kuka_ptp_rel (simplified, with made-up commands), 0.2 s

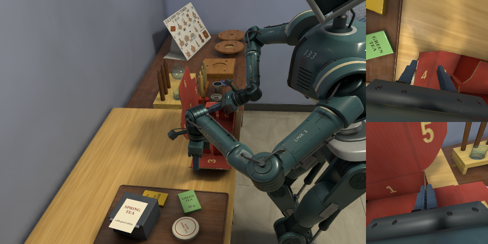R joints 62 54 -113 126 -19 -81 112, 443 -218 61, 90 -8 -43, -9 -100 0, 2. L joints 60 32 -67 94 65 -90 49, 488 126 73, 7 -9 -99, -12 -99 8, 50. Torso joints 406. Base. Camera 403 1023 878, 11 -81 -57, -99 -6 -10

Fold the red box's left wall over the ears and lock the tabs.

R: GRIP(3.8)
L: PTP_REL {A1 2.45, A2 -3.26, A3 0.72, A4 0.56, A5 0.94, A6 -3.53, A7 3.23}
L: GRIP(49.7)
